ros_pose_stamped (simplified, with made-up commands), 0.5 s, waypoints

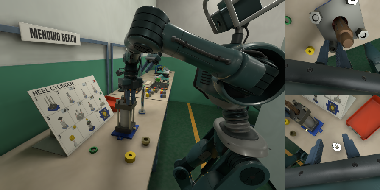R 459 -233 316, 45 45 -77, 71 -70 0, 46. L 457 63 192, 0 0 -100, -63 -77 0, 17. Base. Camera 255 674 430, 22 -93 -30, -97 -24 5
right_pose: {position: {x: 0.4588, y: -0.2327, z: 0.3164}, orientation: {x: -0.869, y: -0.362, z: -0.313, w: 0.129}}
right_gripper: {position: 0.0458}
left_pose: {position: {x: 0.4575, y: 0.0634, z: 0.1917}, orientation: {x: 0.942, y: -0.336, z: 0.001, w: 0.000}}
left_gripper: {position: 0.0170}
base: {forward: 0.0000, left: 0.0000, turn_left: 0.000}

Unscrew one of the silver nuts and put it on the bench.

right_pose: {position: {x: 0.4588, y: -0.2328, z: 0.3164}, orientation: {x: -0.869, y: -0.362, z: -0.313, w: 0.129}}
left_pose: {position: {x: 0.4563, y: 0.0634, z: 0.1906}, orientation: {x: 0.981, y: 0.193, z: 0.001, w: -0.005}}
left_gripper: {position: 0.0000}
base: {forward: -0.0001, left: 0.0000, turn_left: 0.000}
